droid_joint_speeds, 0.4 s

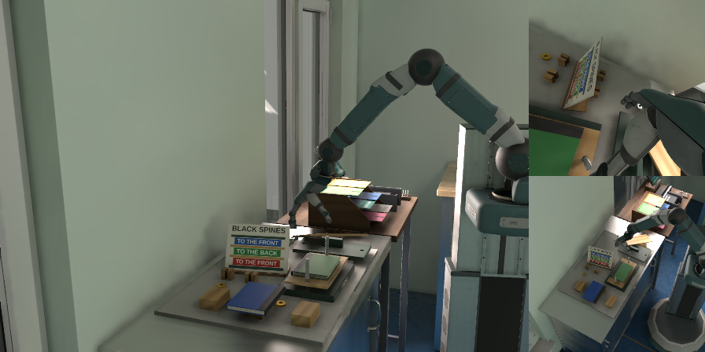R joints 104 40 99 22 22, -53 -552 139, 28 20 -94, -51 -80 -32, 96, tips 15 -25 116, 21 118 116, 4 119 117. Torso joints 792. Base. Camera 1576 -430 667, -96 -15 -22, -15 99 -2

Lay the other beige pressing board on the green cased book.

[0.00, 0.00, 0.00, 0.00, 0.00, 0.00, 0.000, 0.000, 0.000, 0.000, 0.000, 0.000, 0.000, 0.000, 0.000, 0.000, -0.005, 0.000, -0.208]
